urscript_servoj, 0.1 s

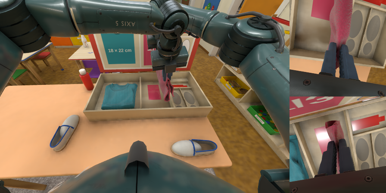R joints 104 7 -95 45 -90 95 -143, 632 -111 199, 16 -14 -98, -1 -99 14, 7. L joints 114 0 -99 83 -80 74 -97, 462 -112 198, 27 -14 -95, -2 -99 14, 8. Torso joints 255. Base. Head -3 45. Camera 111 -4 445, 70 -4 -71, -5 -100 0
servoj([1.8074, 0.1240, -1.6628, 0.7829, -1.5747, 1.6534, -2.4993]) # right
rq_move(239) # right
servoj([1.9905, -0.0003, -1.7232, 1.4446, -1.3888, 1.2984, -1.7003]) # left
rq_move(237) # left
set_torso([0.255])
set_base([0.000, 0.000, 0.0000])
set_head([-0.0509, 0.7870])

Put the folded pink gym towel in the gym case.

servoj([1.7872, 0.1485, -1.6709, 0.8180, -1.5841, 1.6312, -2.4864]) # right
rq_move(246) # right
servoj([1.9687, -0.0174, -1.7388, 1.4431, -1.4097, 1.2762, -1.6851]) # left
rq_move(245) # left
set_head([-0.0491, 0.7867])
